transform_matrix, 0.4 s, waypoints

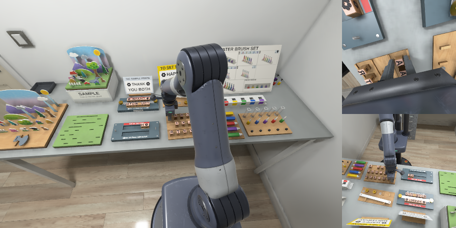R 516 121 33, 0 0 -100, 100 3 0, 29. Base. Camera 17 148 685, 62 -5 -78, -7 -100 0
matrix: -0.034 0.999 -0.002 0.516 0.999 0.034 -0.001 0.121 -0.001 -0.002 -1.000 0.033; gripper: 0.029
base: 0.000 0.000 0.000

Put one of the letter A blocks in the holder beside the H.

matrix: -0.034 0.999 -0.003 0.516 0.999 0.034 -0.001 0.122 -0.001 -0.003 -1.000 0.032; gripper: 0.000
